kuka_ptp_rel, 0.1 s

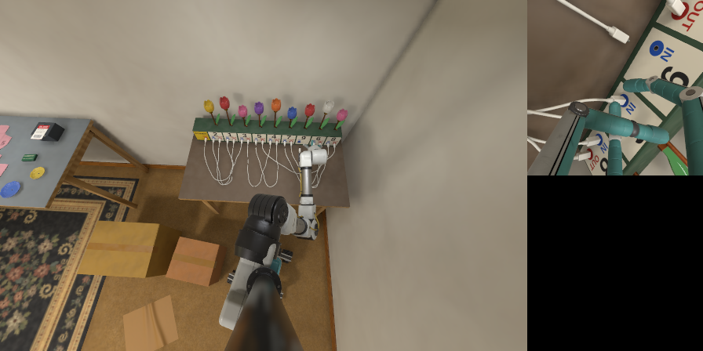R joints -29 3 84 113 26 -69 7, -96 -795 917, 13 -64 -76, 16 -74 65, 47, tips 0 54 154, 15 9 200, -16 9 199. Torso joints 490. Base. Head -72 66. Camera -12 -67 1991, 13 -38 -91, -95 -31 0

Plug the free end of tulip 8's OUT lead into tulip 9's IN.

PTP_REL {A1 0.83, A2 -0.35, A3 -1.11, A4 0.95, A5 -1.52, A6 -0.54, A7 0.84}
